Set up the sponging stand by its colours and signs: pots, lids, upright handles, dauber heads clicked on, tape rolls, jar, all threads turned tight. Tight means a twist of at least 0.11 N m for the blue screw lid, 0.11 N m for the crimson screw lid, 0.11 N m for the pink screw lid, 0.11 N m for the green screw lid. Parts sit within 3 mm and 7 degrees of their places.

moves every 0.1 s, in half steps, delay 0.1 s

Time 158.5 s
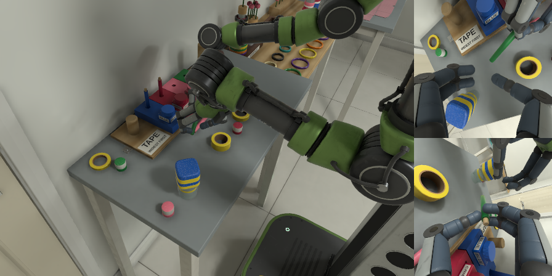C547 R496649417471535411459411479000t500490630i512508631m488507631e583585439 L494642390466593513580521557025t500522629i512479631m488480631e573596329

R480414603559474500500 L491466428499396443500
R474412628580464498500 L491466428500406448500
R470428648597460499500 L492468432499422456500
R467452659606456497500 L494474446499444468500
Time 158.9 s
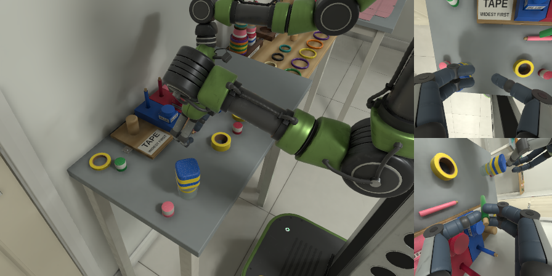C547 R493638436485567427467427440000t500490630i512508631m488507631e578582441 L492637378492600501542502591025t500522629i512479631m488480631e570596332

R467474666610454497500 L498484468500468481500
R467494666606454497500
R469512666599458498500
R475530645580466498500 L503498499
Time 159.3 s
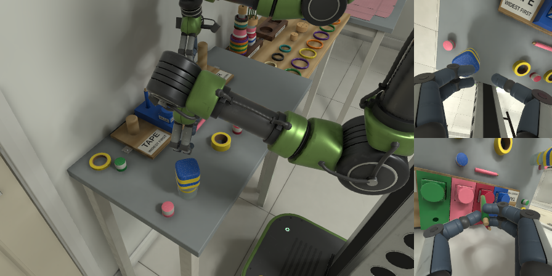C547 R488636461497595468483468407000t500490630i512508631m488507631e570576440 L492635374500600501529499596025t500522629i512479631m488480631e568596332

R482544612557476499500
R490544572534484500500
R496532539
hold
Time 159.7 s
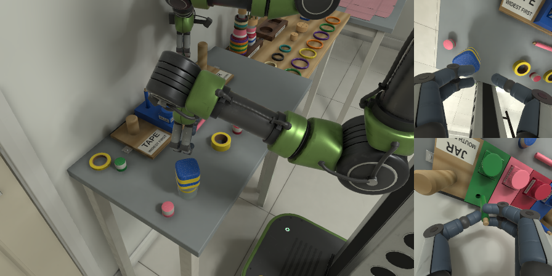C547 R484643480500600499496499400000t500490630i512508631m488507631e566573441 L492635374500600500529500596025t500522629i512479631m488480631e568596332

hold
hold
hold
Lm500499500
